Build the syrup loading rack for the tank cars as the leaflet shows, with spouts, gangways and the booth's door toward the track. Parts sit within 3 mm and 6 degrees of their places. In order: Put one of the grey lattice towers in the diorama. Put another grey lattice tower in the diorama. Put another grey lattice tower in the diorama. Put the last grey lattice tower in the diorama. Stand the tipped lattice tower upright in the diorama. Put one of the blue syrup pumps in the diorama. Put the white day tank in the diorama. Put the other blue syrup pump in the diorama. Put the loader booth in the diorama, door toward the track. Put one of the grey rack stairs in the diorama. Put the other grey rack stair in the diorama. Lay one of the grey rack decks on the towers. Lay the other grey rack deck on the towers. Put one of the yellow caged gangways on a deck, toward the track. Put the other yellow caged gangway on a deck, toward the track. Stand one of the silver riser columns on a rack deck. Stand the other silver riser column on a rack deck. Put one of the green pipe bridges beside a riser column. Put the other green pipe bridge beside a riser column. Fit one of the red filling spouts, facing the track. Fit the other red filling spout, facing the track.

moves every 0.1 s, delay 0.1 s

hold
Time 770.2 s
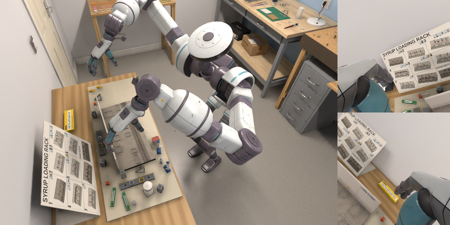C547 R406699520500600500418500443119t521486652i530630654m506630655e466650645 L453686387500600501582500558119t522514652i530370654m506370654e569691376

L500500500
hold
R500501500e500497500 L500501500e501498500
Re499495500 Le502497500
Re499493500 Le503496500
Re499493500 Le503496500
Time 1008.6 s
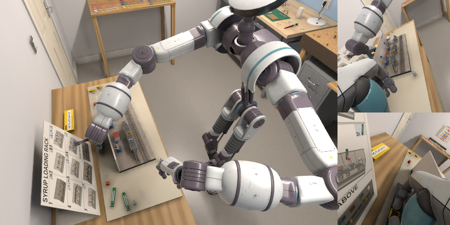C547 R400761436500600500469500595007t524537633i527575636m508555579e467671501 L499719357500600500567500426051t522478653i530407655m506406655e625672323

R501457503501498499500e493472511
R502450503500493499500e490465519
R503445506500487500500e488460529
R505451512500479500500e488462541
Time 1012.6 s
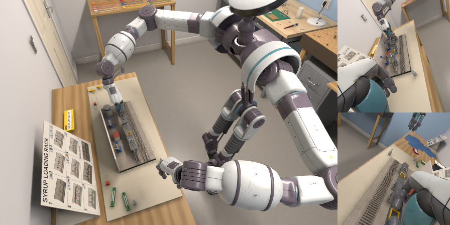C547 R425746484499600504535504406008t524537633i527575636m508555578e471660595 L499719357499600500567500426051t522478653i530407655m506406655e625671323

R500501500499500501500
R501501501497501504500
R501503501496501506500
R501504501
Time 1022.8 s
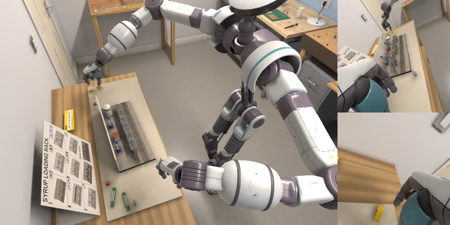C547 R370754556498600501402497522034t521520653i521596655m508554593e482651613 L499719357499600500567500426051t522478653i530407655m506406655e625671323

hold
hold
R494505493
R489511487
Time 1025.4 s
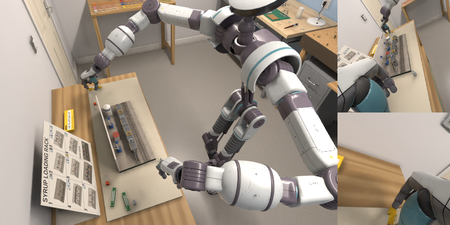C547 R366759551497600501402497521022t521527653i523586655m509554588e477654606 L500719357499600500567500426051t522478653i530407655m506406655e625671323

Rm500501497
hold
hold
R508494492499498500500
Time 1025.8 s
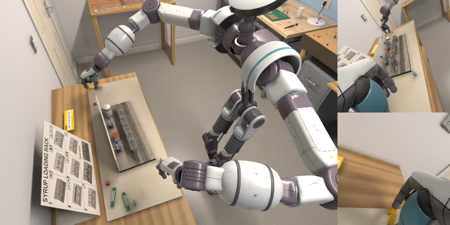C547 R366759551497600501402497521022t522527653i523586655m509555585e477654606 L499719357499600500567500426051t522478653i530407655m506406655e625671323

R517489484499496501500
R526485476498494502500
R532486471498493503500e509493514
R537485466497491503500e509492514
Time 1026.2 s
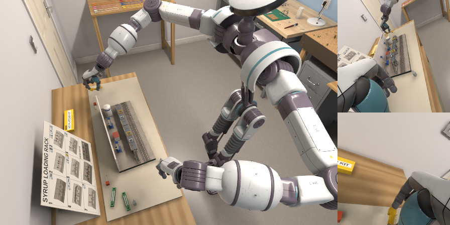C547 R373755544495600499401495515022t522527653i523586655m509555584e479653610 L500719357499600500567500426051t522478653i530407655m506406655e625671323

R541484461497490503500e509493513
R543483460496490503500e509496512
R544483458496489503500e508497510
R544484459496489502500e506498508
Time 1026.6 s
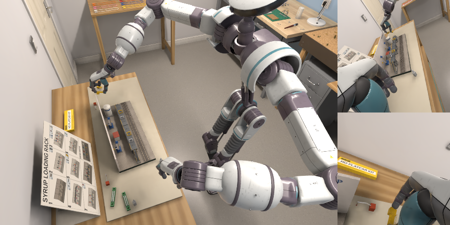C547 R389748527490599494401490503022t522527653i523586655m509555584e483650615 L499719357499600500567500426051t522478653i530407655m506406655e625671323

R544484458496489502500e504499506
R544485459496489502500e503500504
R543485459495489502500e502499502
R541487461495490502500e500499500
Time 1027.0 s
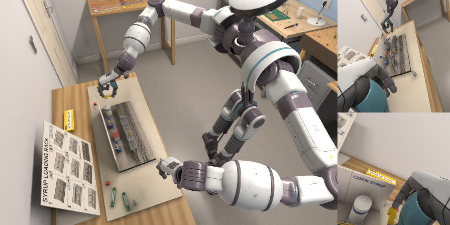C547 R406741510487598488402486488022t522527653i523586655m509555584e485650617 L499719357499600500567500426051t522478653i530407655m506406655e625672323

R539490464496491502500e497501496
R535493467496491501500e497503496
R531495470496492501500e496503494
R527502474497493501500
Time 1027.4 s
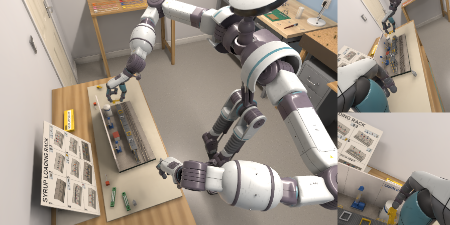C547 R421737495487597481404482477022t522527653i523586655m509555584e484650617 L500719357499600500567500426051t522478653i530407655m506406655e625671323

R522510479497494501500
R514517487498496500500
R506520494
R502514498
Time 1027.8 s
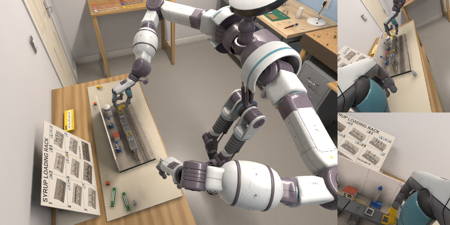C547 R428742487487596477406480471022t522527653i523586655m509555584e482654614 L500719357499600500567500426051t522478653i530407655m506406655e625671323

R500506500
hold
hold
hold
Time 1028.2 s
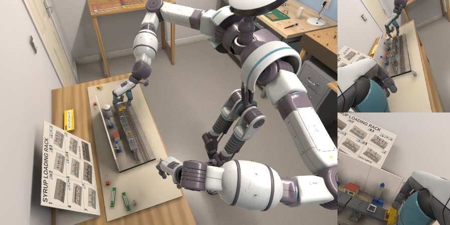C547 R428744487487596477406480471022t522527653i523586655m509555584e482656613 L500719357499600500567500426051t522478653i530407655m506406655e625671323

R500501500500499501500
R501503500
R501505500
R501506500500499500500
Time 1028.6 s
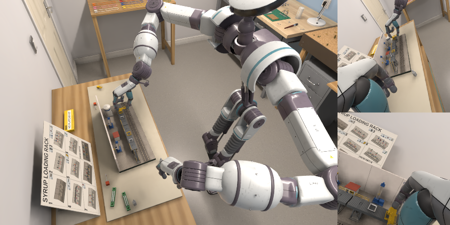C547 R429745487486596477407480470022t522527653i523586655m509555584e482656614 L500719357499600500567500426051t522478653i530407655m506406655e625671323

R500505499
R500504500
R499502501
hold
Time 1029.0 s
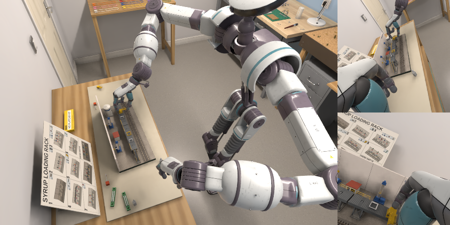C547 R429747487487596477407480469022t522527653i523586655m509555584e482657613 L500719357499600500567500426051t522478653i530407655m506406655e625671323

R500500502
R501500502501500500500e499495499
R500500499507500497500
R499499495513500495500
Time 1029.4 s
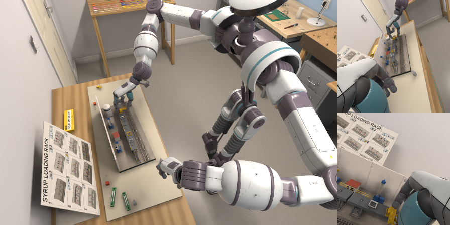C547 R429747488487597478407480469022t522528653i523586655m509555584e482657614 L500719357499600500567500426051t522478653i530407655m506406655e625671323

R497499492517500493500
R497500492517500493500
R499499495512500495500
hold
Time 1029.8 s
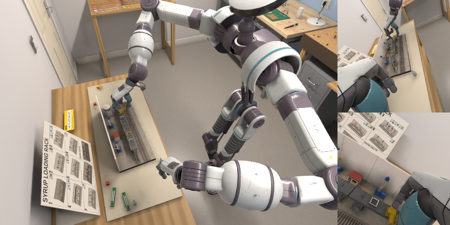C547 R428747486496600498406496466022t522528653i523586655m509555584e475649603 L499719357500600500567500426051t522478653i530407655m506406655e625672323

hold
hold
hold
hold
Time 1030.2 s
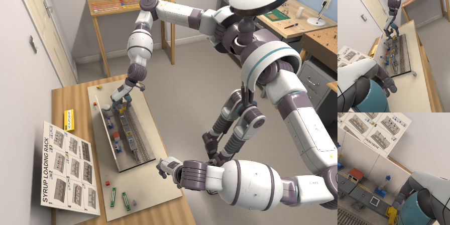C547 R428747486497600500406497466022t522528653i523586655m509555584e473647600 L500719357499600500567500426051t522478653i530407655m506406655e625671323

Rt501502500i500498500
Rt501500500i500499500
R500501500t500499500i500501500
hold
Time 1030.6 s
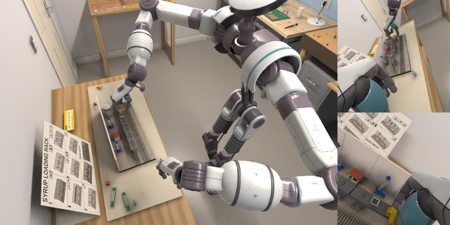C547 R428747486497600500406497466024t522527653i523587655m509555584e473647600 L500719357499600500567500426051t522478653i530407655m506406655e625671323

Rt500499500i500501500
Rt500499500i500501500
Rt499495500i499506500
Rt500494500i499508500m500500504
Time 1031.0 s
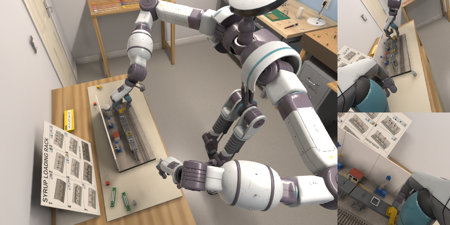C547 R428747486497600500406497466026t522526653i523588655m509555584e473647600 L500719357499600500567500426051t522478653i530407655m506406655e625671323

Rm500499506
Rt500498500m500500506
Rm500500504
hold
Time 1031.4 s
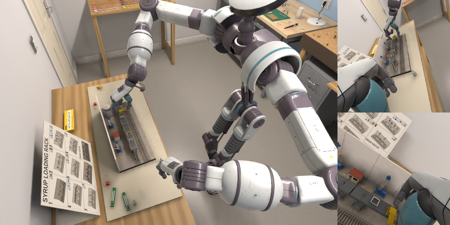C547 R428747486497600500406497466034t522520653i522596655m509554591e473647600 L500719357499600500567500426051t522478653i530407655m506406655e625671323

Rm500500502
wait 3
R499495501
R499486502500501500500e501490501
R495481508500504500500
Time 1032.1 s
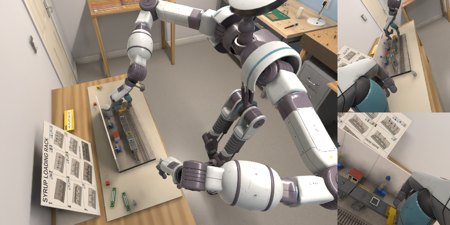C547 R428746486497600500406497466035t521520653i522596655m509554593e473647600 L499719357499600500567500426051t522478653i530407655m506406655e625671323

R489483518500507500500
R481490530500511500500
R475497539500514500500e512499519
R471504545500516500500e512501518
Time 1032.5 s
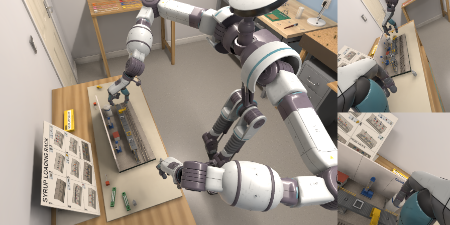C547 R423740495497600500403497477035t521520653i522596655m509554593e476644605 L500719357499600500567500426051t522478653i530407655m506406655e625671323

R469508549500517500500e512502518
R469511550500518500500e511506517
R468512551500518500500e509507514
R468511551500518500500e508506512
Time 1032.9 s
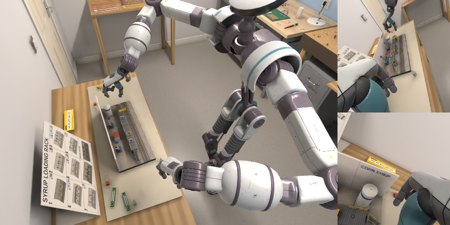C547 R412743515497600501400497501035t521520653i522596655m509554593e481645612 L500719357499600500567500426051t522478653i530407655m506406655e625672324

R469513551500518500500e507507510
R469512550501518500500e506506508
R469512548501518501500e504506505
R471513545500517501500e502506503
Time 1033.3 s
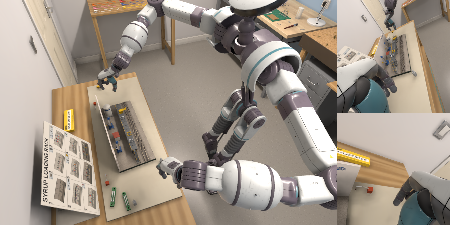C547 R399748536498600501403498526035t521520653i522596655m509554593e485648617 L500719357499600500567500426051t522478653i530407655m506406655e625671323

R474512542500515501500e501506502
R476510539501514500500e500505500
R478509536501513500500e499504499
R480509531500511501500e498504497
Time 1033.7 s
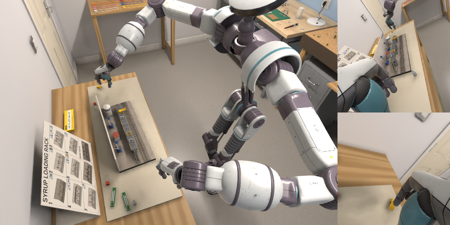C547 R389753553499600502411498546034t521520653i522596655m509554593e485650618 L500719357499600500567500426051t522478653i530407655m506406655e625671323

R483509527500510501500
R487505519501507501500
R494504510
hold
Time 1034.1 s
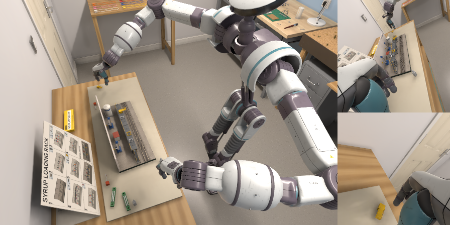C547 R384756563498600502417497556034t521520653i522596655m509554593e485652617 L500719357500600500567500426051t522478653i530407655m506406655e625671324

hold
R500499499500500500500
R500500500
hold
R499501499
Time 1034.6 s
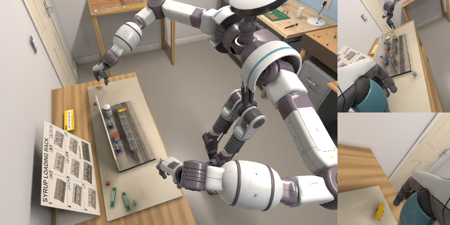C547 R383756563498600502417497556034t521520653i522596655m509554593e485652617 L500719357499600500567500426051t522478653i530407655m506406655e625671324

R492504495
R485507491
R484512490
R488515493
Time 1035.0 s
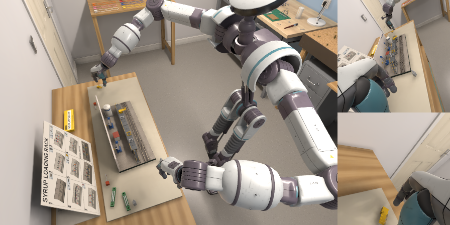C547 R380758561498600502417497556034t521520653i522596655m509554593e482653614 L500719357499600500567500426051t522478653i530407655m506406655e625671324

R494515497e493504490
R498512499
R501507500
hold
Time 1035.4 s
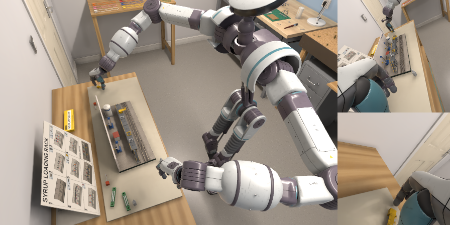C547 R377763560498600502417497556034t521520653i522596655m509554593e479655609 L499719357500600500567500426051t522478653i530407655m506406655e625672323

hold
hold
R500501500t500502500i500498500
Rt500505500i500495500
Ri500495500
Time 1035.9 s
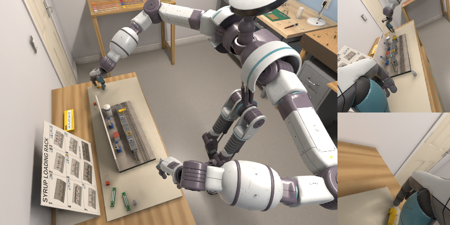C547 R377764560498600502417497556033t521521653i522595655m509554593e479655609 L500719357499600500567500426051t522478653i530407655m506406655e625671323

Rt500504500i500494500
Rt500504500i501494500
Rt500504500i501494500
Rt500504500i501494500
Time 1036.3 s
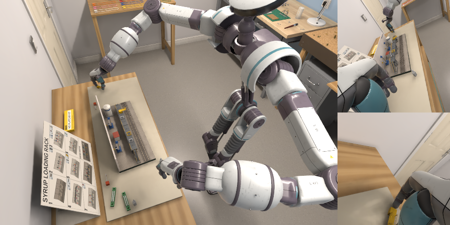C547 R377764560498600502417497556024t522526653i523588655m509554593e479655609 L500719357499600500567500426051t522478653i530407655m506406655e625671323

Rt500501500i500498500
R500497500t500503499i500496499m500500497
R500494500m500499496
R500489500t500506499i500494499
R500488500m500500496
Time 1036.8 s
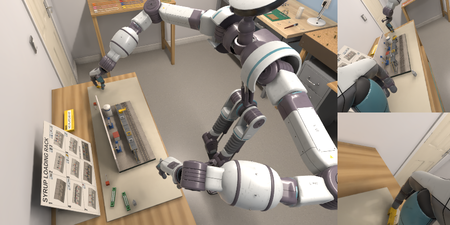C547 R377762560498600502417497556023t522527653i523586655m509554590e479655610 L499719357499600500567500426051t522478653i530407655m506406655e625671323

R500491500m500500496
hold
Rm500501498
R499500500
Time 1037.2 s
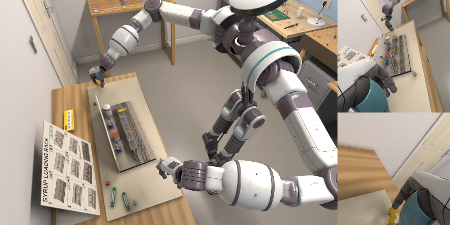C547 R378759560498600502417497556022t521527653i522585655m509554586e480654611 L500719357499600500567500426051t522478653i530407655m506406655e625671323

hold
hold
R503490495500499501500
R507480489500498501500
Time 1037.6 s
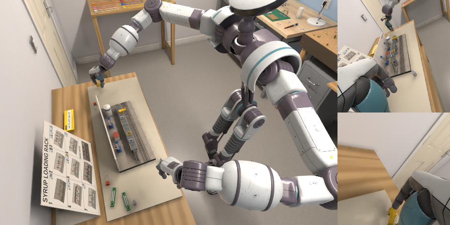C547 R377759560498600502417497556023t521527653i522586655m509555585e480654611 L500719357499600500567500426051t522478653i530407655m506406655e625671323

R514476478499495501500e504488506
R521481470499493501500e503489504
R527485460499490502500e502492503
R530486454499489503500e501494501
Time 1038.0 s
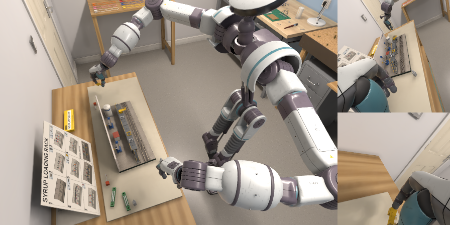C547 R382751552496600501414496551023t521527653i522586655m509555585e481650613 L500719357499600500567500426051t522478653i530407655m506406655e625671323

R532487450499488503500e499496499
R532486449498488503500e497496496
R533489449498488502500e495497493
R533489449498488502500e494497491
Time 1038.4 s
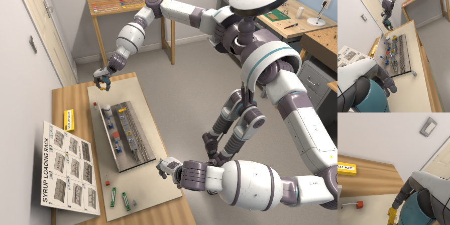C547 R394746532491600499407492537023t521527653i522586655m509555585e481648612 L500719357500600500567500426051t522478653i530407655m506406655e625672323

R532489449498487502500e493497489
R533490449498487502500e492497487
R533490449497487502500e491498485
R533490449497488503500e490498483
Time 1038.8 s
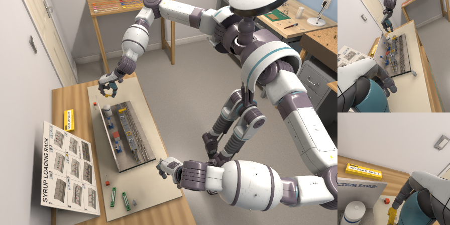C547 R406741511488599495403489520023t521527653i522586655m509555585e478647608 L500719357500600500567500426051t522478653i530407655m506406655e625672323

R533491449497488502500e489499481
R532491449497488502500e489499479
R532491448497487502500e488500477
R533493448497487502500e487501475
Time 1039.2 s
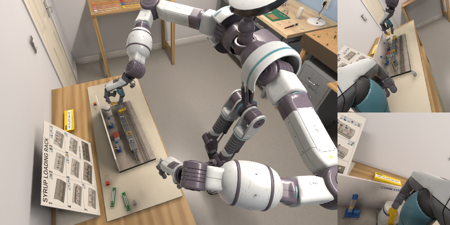C547 R418737490486598489401486504023t521527653i522586655m509555585e474646601 L500719357500600500567500426051t522478653i530407655m506406655e625671323

R533495450497488502500e487502474
R532494451497488502500e488501473
R530495453497488501500e489502472
R528499456497489501500e490504473
